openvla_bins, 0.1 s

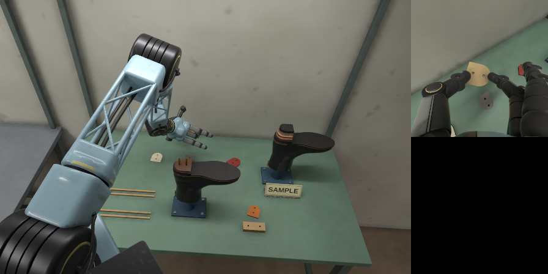R -71 -29 1482, 46 9 88, 76 48 -45, 37, tips 0 -31 176, 30 98 175, 0 28 178, -30 102 174. Base. Camera 1151, 4 -72 -69

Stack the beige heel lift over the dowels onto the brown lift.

126 126 117 127 139 140 37 128 128 128 128 128 128 128 128 128 128 128 128 128 128 128
